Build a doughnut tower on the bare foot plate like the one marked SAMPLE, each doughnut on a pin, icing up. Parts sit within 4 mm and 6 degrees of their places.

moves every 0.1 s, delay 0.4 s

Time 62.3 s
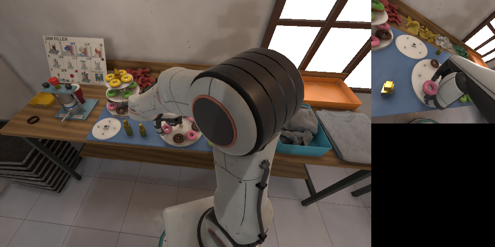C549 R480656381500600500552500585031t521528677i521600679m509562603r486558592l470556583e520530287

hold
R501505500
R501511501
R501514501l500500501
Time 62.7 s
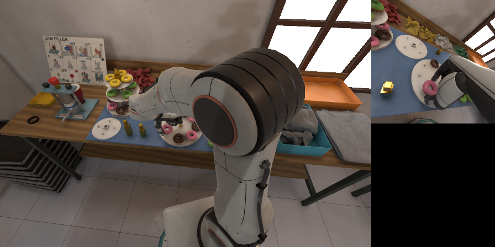C549 R480656381500600500552500585032t521528677i522600678m509562603r486558592l470556583e520530286

R501513500
R502512499500500500500
R502510499
R501507500
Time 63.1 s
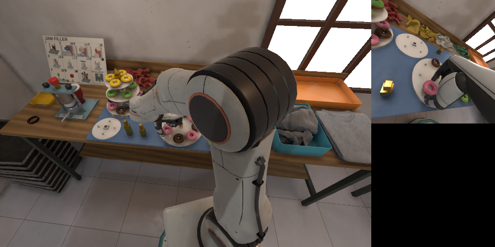C549 R480660381500600500552500585032t521528677i522601678m509562603r486558592l470556583e518531289

R500503500
hold
R501500499t501501500
hold
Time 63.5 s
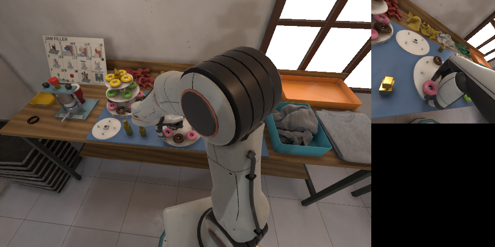C549 R480665381500600500552500585032t521528677i522601678m509562603r486558592l470556583e516532291

hold
R500498499
R499498499
R499499499
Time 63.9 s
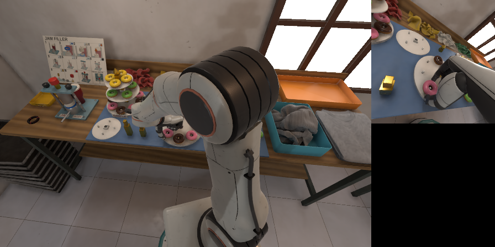C549 R480665381500600500552500585032t521528677i522601678m509562603r486558592l470556583e516532291

hold
R500500500
hold
hold
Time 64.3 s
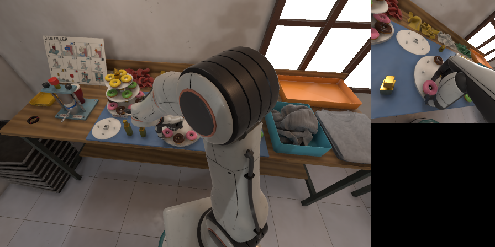C549 R480665381500600500552500585032t522528677i522601678m509562603r486558592l470556583e516532291

hold
Rt500501500i500499500
Rt499500500i500499500
Rt500499500i500501500
Rt500498500i500502500
Rt500497500i500503500
Rt500497500i500503500
Rt500493500i500509500m500500501r500500501
Rt500488500i500514500m500500502l500500501
Ri500513500r500499501
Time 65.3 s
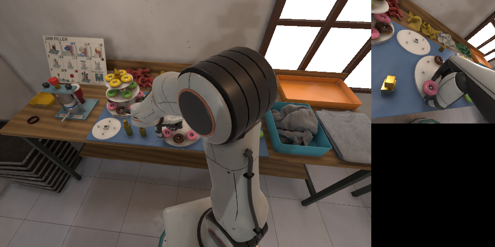C549 R480665381500600500552500585034t521527677i522602678m509562603r486558592l470556583e516532292

Rr500499501
hold
Rm499500501
hold
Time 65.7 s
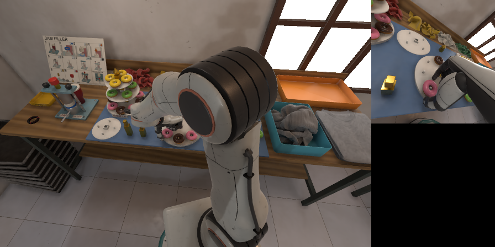C549 R480665381500600500552500585047t521519677i522612678m509562604r486558592l470556584e516532292

hold
R501495499
R501488499
R504478501500499500500
R509467503500496500500
R520464506500494500500
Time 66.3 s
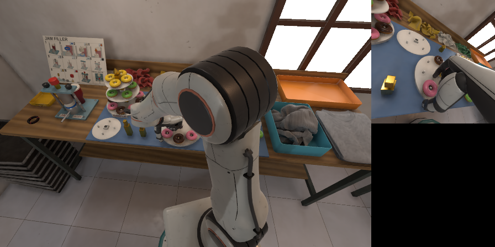C549 R480665381500600500552500585056t521513677i522619678m508562606r486557593l469556584e516532291

R534468511500491500500
R543476514499489501500
R547482515500489501500
R548485516501488500500
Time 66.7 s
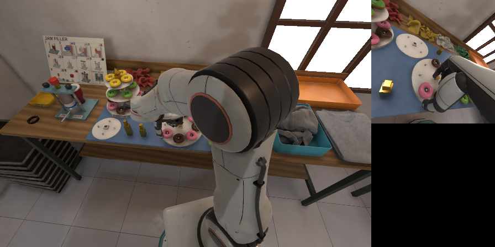C549 R481656382500600500550500587056t521513677i522619678m508562606r486557593l469556584e521530286

R548489515501487500500
R545492514501488500500
R539494512501489499500
R535495511501490499500
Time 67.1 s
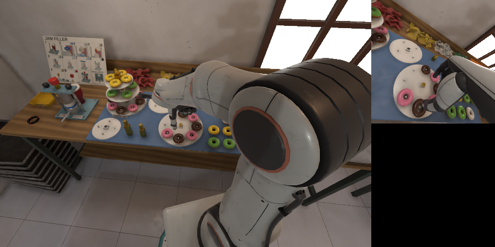C549 R498645388499600499535501594056t521513677i522619678m508562606r486557593l469556584e531528276

R533496511501491499500
R531497510501492499500
R529498509501492500500
R529498508501492500500
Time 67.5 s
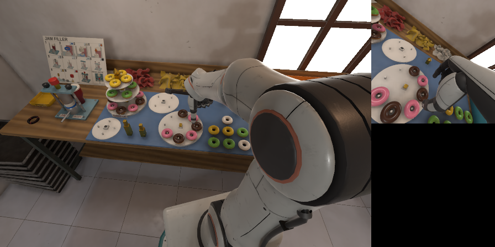C549 R517642394499600499517501599056t521513677i522619678m508562606r486557593l469556584e534527272

R530498509501491499500
R529499509500491499500
R530500510500491500500
R533501510501490500500
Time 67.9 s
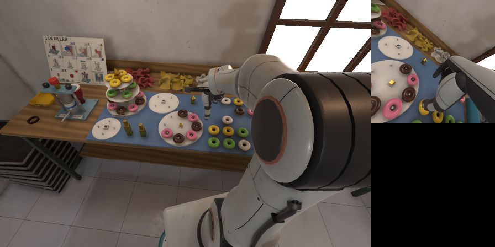C549 R532641399499600499502501600056t521513677i522619678m508562606r486557593l469556584e535528276

R538501512501488500500
R543502514500487500500
R547504515500486500500
R549505515501486499500
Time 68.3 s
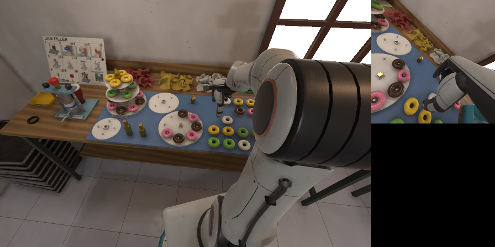C549 R545640403500600499488501599056t521513677i522619678m508562606r486557593l469556584e538528283

R549507515501486499500
R548509515500487500500
R549512516500488500500
R548515515501489500500
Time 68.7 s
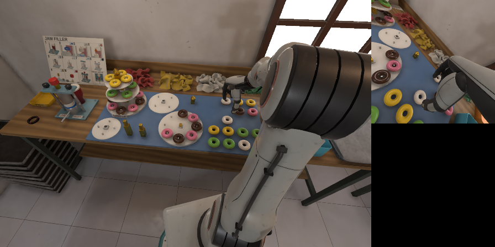C549 R562641409499600499471501596056t521513677i522619678m508562606r486557593l469556584e544531293

R544519513501490500500
R539522512501492499500
R527523508500496499500
R515521504500498499500
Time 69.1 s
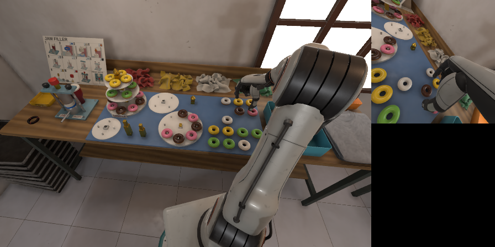C549 R583646416500600499451500587056t521513677i522619678m508562606r486557593l469556584e557540308

R505513501
R501506500
hold
hold
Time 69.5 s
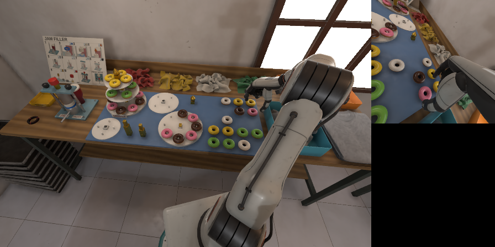C549 R601657421499600499441500581056t521513677i522619678m508562606r486557593l469556584e571554321

hold
hold
hold
R498498499
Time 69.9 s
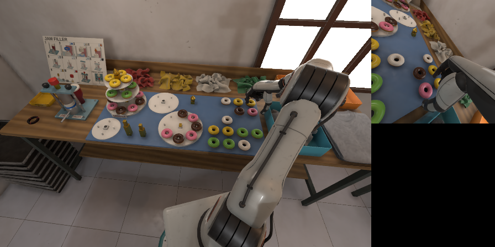C549 R602660422500600499441501580056t521513677i522619678m508562606r486557593l469556584e571555321

R497498499
hold
hold
hold
R499507499t500505500i500494500
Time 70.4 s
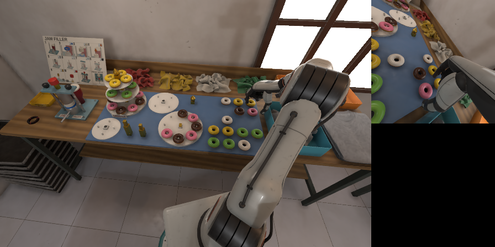C549 R601659422500600500441500581056t521513677i522619678m508562606r486557593l469556584e571554321

R499515499t500510500i500489500
R499517499t500511500i500488500
R500514499t500510500i500489500
R500510499t500509500i500495500
R500506499t500503500i500496500
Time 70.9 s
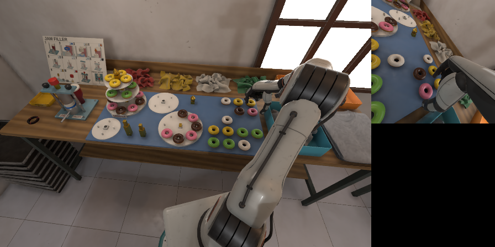C549 R601662422500600499441501581052t521516677i522616678m508562606r486557593l469556584e571555322

R499502499t500499500
Rt500501499i500495499m500500497r500501497l501500498
Ri500497499m501499495r500500496l501500496
Rt501505499i500496499r500500496
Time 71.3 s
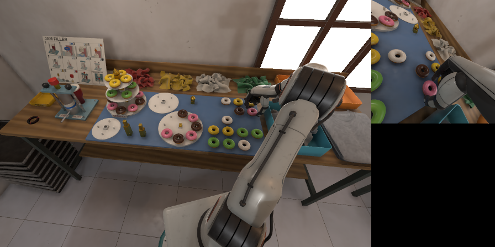C549 R601667422500600499441501580035t521527677i522605678m508562606r486557593l469556584e572557323

Rm500500496r499501497l500501497
R499497499m500501497r499501497l500501498
R499491499m500501497r500501498l500501498
R498484499
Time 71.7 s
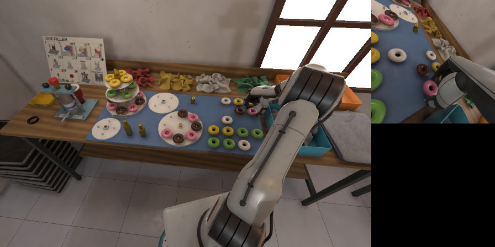C549 R601668422500600500441500580034t521527677i522602678m509562603r486557591l470556582e572557323

R488477498
R475474497500499500500
R462479496500498500500
R452486495500497500500
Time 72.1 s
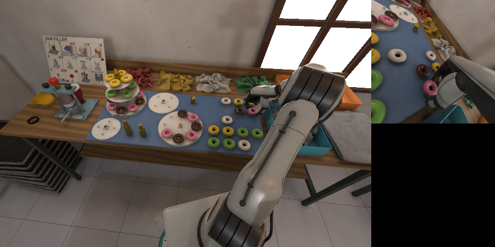C549 R601667422500600500441500580033t522528676i522602677m509562598r486558587l469557579e572557323

R447491494500497500500
R447493494500497500500
R448494494500496501500
R448495495500496501500
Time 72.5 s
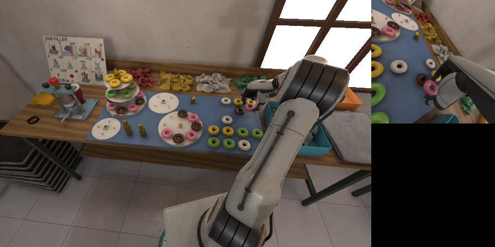C549 R591658421500600500440500580032t522528676i522602677m509562597r486558587l469557578e566550319

R448495495500496501500
R447495494500496501500
R447496494500496501500
R448497494500496500500
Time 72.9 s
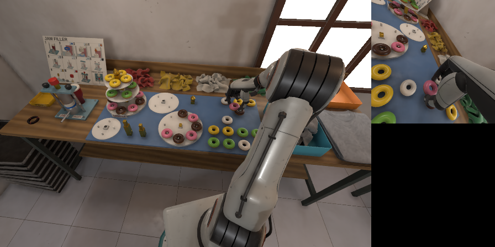C549 R568655419501600500436500576032t522529676i522602677m509562597r486558587l469557578e555543314

R448497495500496500500
R448497495500496501500
R447498494500496501500
R449499494500496501500t499502500i500497500r499501499
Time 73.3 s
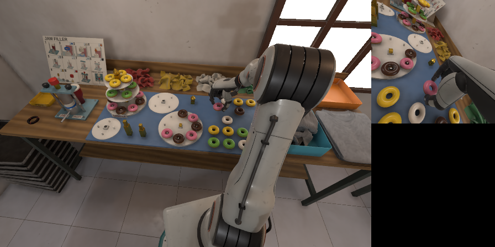C549 R542653417501600500431500572032t522529676i522602677m509562597r486558587l469557578e544538309

R449499495500496501500
R449500495500497501500
R450501495500497501500
R455501495501497501500t500504500i500497500
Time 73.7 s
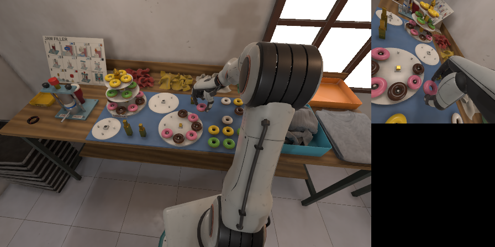C549 R522653415501600500427501568032t522529676i522601677m509562597r486558587l469557578e539536308

R462502496
R469503496
R478504497500499501500i501496500
R484504498t501502500m500500501r500500501
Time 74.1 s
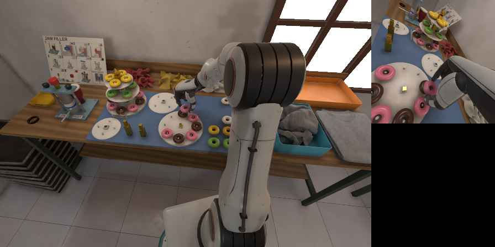C549 R500653413501600499423501564032t521529676i522601678m509562597r486559586l469557578e533536308

R492503499i500497500m500500502r500499502l501499501
R497502498t501501500i500498500l501499502
Rm500500502r500500502l501499502
Rm500500503r500500502l500499502
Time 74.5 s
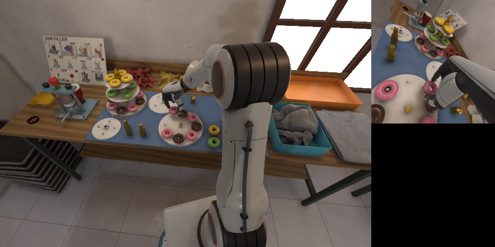C549 R485655411501600499422501563031t521530677i522601678m509562597r486559586l469557578e528537308

R501499500i500499499r500500502
Rm500500502r500500502l501500501
Rl501500501
Rm500500501
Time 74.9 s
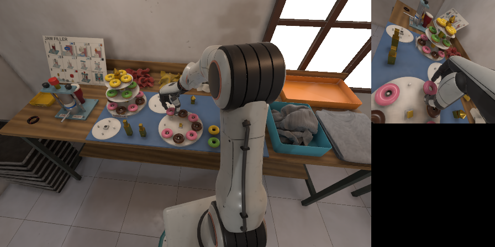C549 R483656411500600500422501562031t521529677i522601679m509562600r486558589l470556580e527537309

R501499499r500500501l500500501
R502499499
Rm500500501
hold
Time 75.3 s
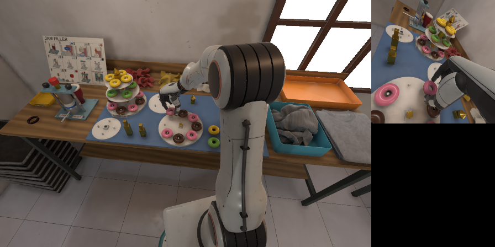C549 R483656411500600500422500562031t521529677i522601678m509562602r486558591l470556582e527537309

hold
R500505499501500499500
R499511498502500498500
R499514498
R499512499
